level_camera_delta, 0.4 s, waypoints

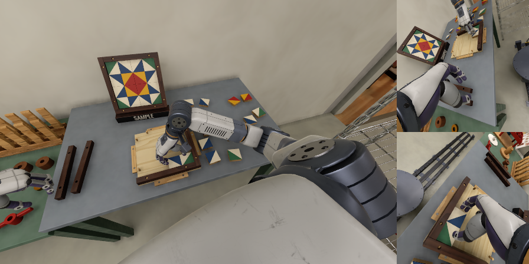R -95 561 302, 26 96 8, -92 28 -28, 63, tips 15 8 125, 24 86 125, 7 86 125, -10 40 66, -22 39 60. L -466 472 126, 0 100 0, -65 -1 -76, 38, tips 15 -20 125, 24 -74 125, 6 -73 125, -10 -40 66, -21 -39 59. Base. Head -35 52. Camera 1432, 0 79 61, 100 0 0

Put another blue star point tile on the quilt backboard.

R641499529492495520499t500500500i500499500m500500500r500500500l500500500 L501500500500500500500t500500500r500500500l500500500 B500500500 E500500
